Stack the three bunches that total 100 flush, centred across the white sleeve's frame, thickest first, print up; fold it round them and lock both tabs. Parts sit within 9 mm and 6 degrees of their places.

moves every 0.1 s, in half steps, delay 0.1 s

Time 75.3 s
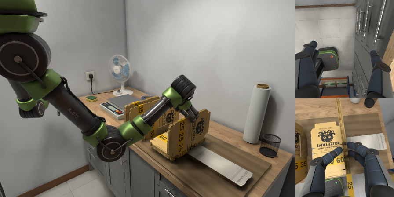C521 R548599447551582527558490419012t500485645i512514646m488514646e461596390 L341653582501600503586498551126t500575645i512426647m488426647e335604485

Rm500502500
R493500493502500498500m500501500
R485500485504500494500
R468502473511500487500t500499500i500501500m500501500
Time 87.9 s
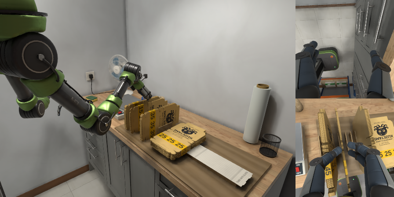C521 R496599517552582522555487417014t500484645i512515646m488515647e441591422 L341653582501600503586498551126t500575645i512426647m488426647e335604485

R500498498
hold
hold
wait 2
R502498496
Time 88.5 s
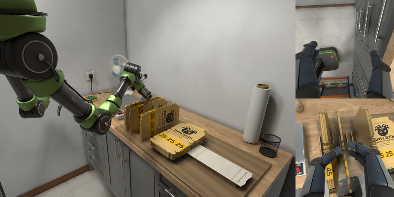C521 R496600518552582522555487418014t500484645i512515646m488515647e441591423 L341653582501600503586498551126t500575645i512426647m488426647e335604485

hold
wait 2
R502506498502500500500
R504514500
R508530503
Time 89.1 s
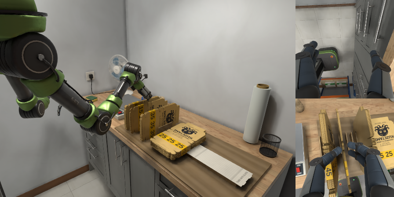C521 R497600518552582522555487418014t500484645i512515646m488515647e441591423 L341653582501600503586498551126t500575645i512426647m488426647e335604485

R512542505502500500500
R515550507
R514550505
R510540505
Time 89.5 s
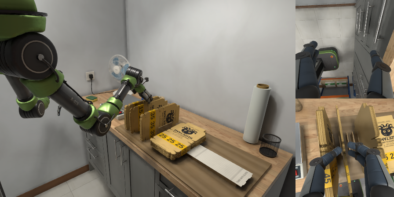C521 R498606519552582523555488417014t500484645i512515646m488515647e441592421 L341653582501600503586498551126t500575645i512426647m488426647e335604485

R506530502
hold
R502506498
hold
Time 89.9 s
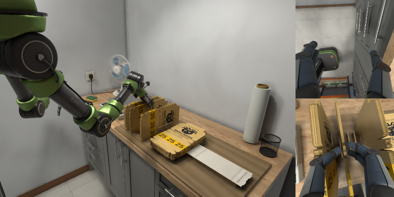C521 R500612520553582523555488417013t500485645i512515646m488515647e441593421 L341653582501600503586498551126t500575645i512426647m488426647e335604485

Rt500499501
hold
hold
Rt500505500i500495500m500495500
hold
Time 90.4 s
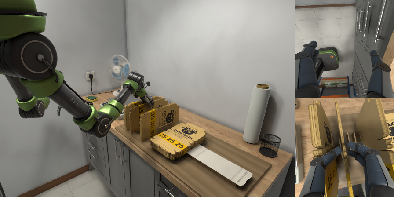C521 R500612520552582524555489417013t500484646i512515646m488515647e441593421 L341653582501600503586498551126t500575645i512426647m488426647e335604485

Rt500506500m500494500
Rt500505500i500495500m500494500
Rt500501500i500495500m500499500
Rt500505498i500497499m500495498
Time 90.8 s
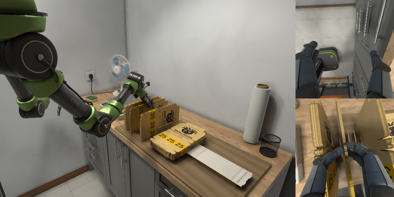C521 R500612520552582523555488417004t500490646i512510647m488510648e441593421 L341653582501600503586498551126t500575645i512426647m488426647e335604485

Rt500515492i500490495m500488494
R500500498t500523487i500484492m500482491
Rt500525486i500482491m500480490
Ri500482491
R500490496t500523487
R500476496
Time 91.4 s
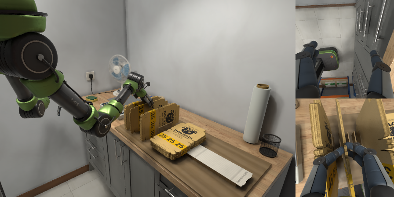C521 R500612520552582523555488417000t500492645i512509646m488509647e441593421 L341653582501600503586498551126t500575645i512426647m488426647e335604485

R500450498
R500418498
R503392492
R509376483
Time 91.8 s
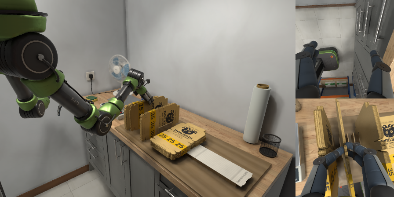C521 R500606521552582523555488417000t500492645i512509646m488509647e442591422 L341653582501600503586498551126t500575645i512426647m488426647e335605485

R516372473
R523372464498500498500
R531378455
R536386449
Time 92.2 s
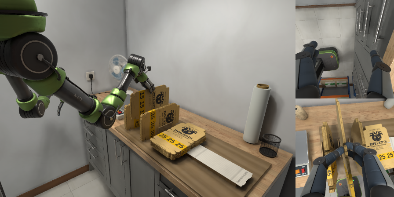C521 R502585517553582523555488418000t500492645i512509646m488509647e447586427 L341653582501600503586498551126t500575645i512426647m488426647e335605485

R541402439498502498500
R546420426
R551446412
R558470399
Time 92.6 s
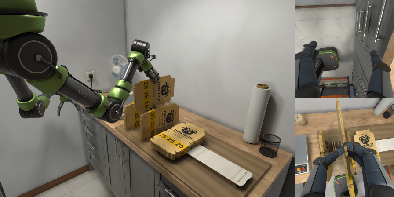C521 R509568508554581522555486417000t500492645i512509646m488509647e454580429 L341653582501600503586498551126t500575645i512426647m488426647e335605485

R563492391
R565508386
R565522388
R564536393
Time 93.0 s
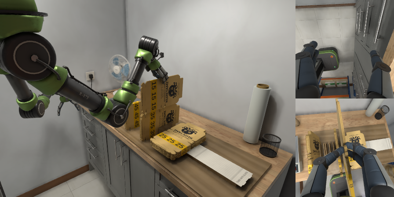C521 R520565491554581522555486417000t500492645i512509646m488509647e460582422 L341653582501600503586498551126t500575645i512426647m488426647e335605485

R564546395
R564554397
R564558399
R564560399i500481490m500480490
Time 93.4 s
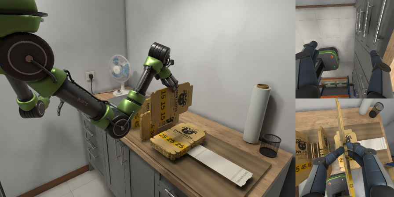C521 R531573473554581522555486417000t500492645i512509646m488509647e463588410 L341653582501600503586498551126t500575645i512426647m488426647e335604485

R564560399
R564560399
R557554407
R544544424
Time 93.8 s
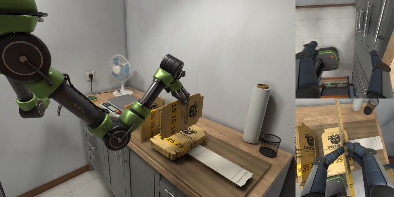C521 R542583457554581522555486417000t500492645i512509646m488509647e464592399 L341652582501600503586498551126t500575645i512426647m488426647e335604485

R530528447
R516514473
hold
hold
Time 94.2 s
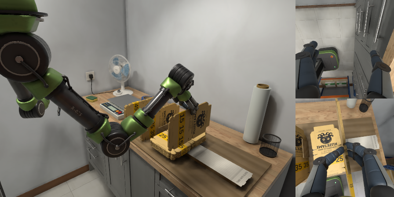C521 R549590447554581522555486417000t500492645i512509646m488509647e464594393 L341652581501600503586498551126t500575645i512426647m488426647e335604485

hold
hold
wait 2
R496496498
hold
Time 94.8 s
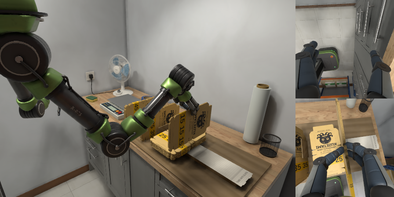C521 R549590446554581522554486417000t500492645i512509646m488509647e464594393 L341652582501600503586498551126t500575645i512426647m488426647e335604485

Rt500522488
hold
hold
R498504498
R496512500500498500500
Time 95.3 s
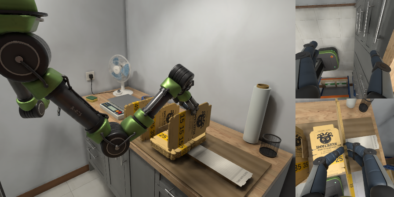C521 R549590447554581522554486417000t500492645i512509646m488509647e464594393 L341652582501600503586498551126t500575645i512426647m488426647e335604485

R494524504
R493532507502498502500
R494530504
R496522502
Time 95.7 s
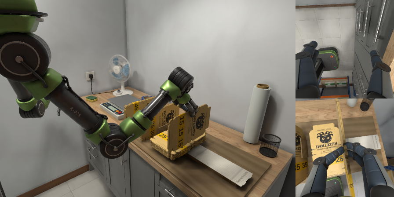C521 R548594447553582522555486418000t500492645i512509646m488509647e463595393 L341652582501600503586498551126t500575645i512426647m488426647e335604485

hold
R498504498
hold
R498498496
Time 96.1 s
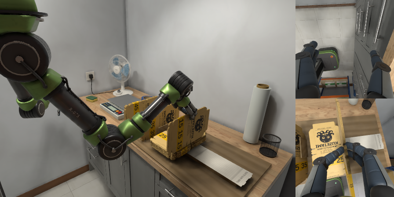C521 R548597448553582523555487418000t500492645i512509646m488509647e461596392 L341652582501600503586498551126t500575645i512426647m488426647e335604485

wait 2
Rt500511495i500490496m500489496
Rt500501500i500499500m500499500
R498498498t500499500i500501500m500501500
Rt500498500i500503500m500503500
Rt500497499i500504499m500504499
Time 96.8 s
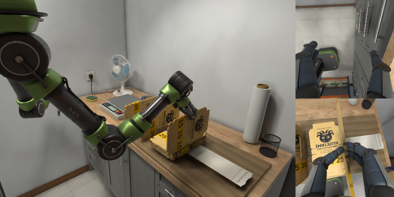C521 R548597448553582523555487418003t500490646i512510647m488510647e461596392 L341652582501600503586498551126t500575645i512426647m488426647e335604485

Rt500495499i500504499m500505499
Rt500495500i500503500
Rm500502500
R495500492502500498500
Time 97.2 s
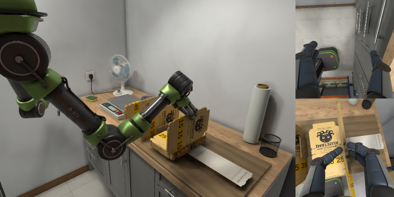C521 R548597448553582523555487418012t500485645i512514646m488515646e461596392 L341652582501600503586498551126t500575645i512426647m488426647e335604485

R485500485505500494500
R468502473511500487500
R446502454518500478500
R429504440524500470500
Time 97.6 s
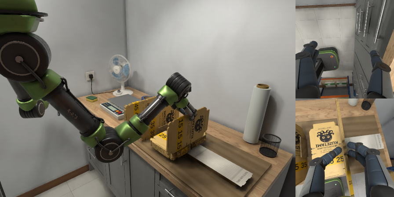C521 R546597446555579525555488417014t500484645i512515646m488515646e458598390 L341653582501600503586498551126t500575645i512426647m488426647e335604485

R418504432527500466500
R414506429529500464500
R412506427529500464500
R420504434527500466500
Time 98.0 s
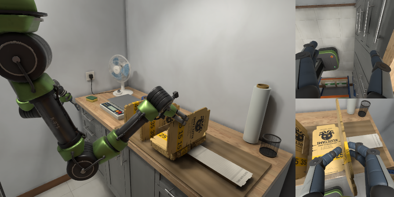C521 R533597436569563536553490416014t500484645i512515646m488515646e436608379 L341652581501600503586498551126t500575645i512426647m488426647e335604485

R435502445522502472500
R457502463515502481500
R476502480
R491500491504500496500
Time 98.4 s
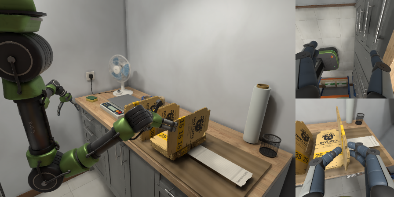C521 R522598427578545543551493414014t500484645i512515646m488515646e412610372 L340652582501600503586498551126t500575645i512426647m488426647e335604485

hold
R500500496
hold
hold
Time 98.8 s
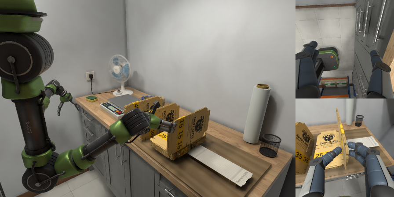C521 R521598426579543544551493414014t500484645i512515646m488515646e410610371 L341653582501600503586498551126t500575645i512426647m488426647e335604485

hold
hold
hold
Rt500501500i500499500m500499500
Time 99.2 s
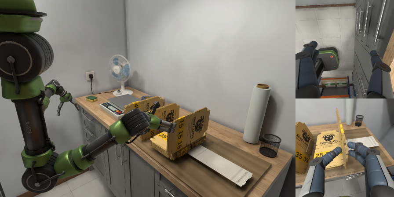C521 R521598426579543544551493414014t500484645i512515646m488515646e409610371 L341652582501600503586498551126t500575645i512426647m488426647e335604485

Rt500504500i500495500m500496500
hold
Rt500504500i500495500m500495500
Rt500504500i500495500m500495500
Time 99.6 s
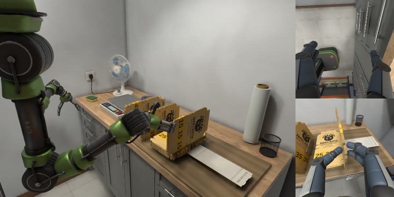C521 R521598426579543544551493414009t500487645i512512647m488513646e410610371 L341653582501600503586498551126t500575645i512426647m488426647e335604485

Rt500504500i500495500m500495500
Rt500499500i500500499m500495500
Rt500506498i500495498m500496498
Rt500515492i500488494m500489494
Rt500524486i500482491m500484491
